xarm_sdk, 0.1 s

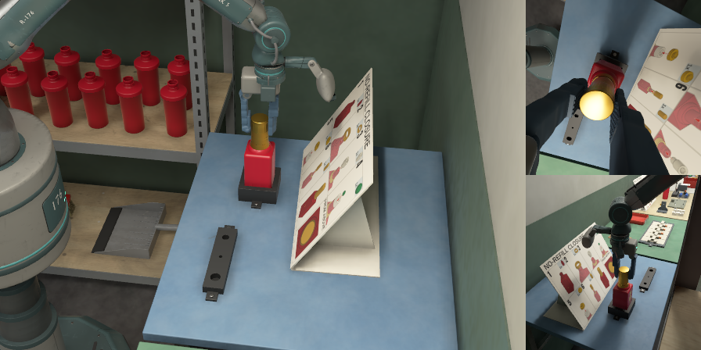R 638 125 990, -1 0 -100, 100 -4 -1, 39. Base. Camera 634 -1204 1955, 0 77 -64, 100 1 0
arm.set_servo_cartesian([637.9, 124.7, 989.9, -179.6, 0.1, 87.5])
arm.set_gripper_position(364)
base.move(0.0, 0.0, 0.0)

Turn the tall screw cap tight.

arm.set_servo_cartesian([637.8, 120.1, 989.5, -180.0, 0.1, 74.0])
arm.set_gripper_position(289)
base.move(-0.1, 0.0, 0.0)
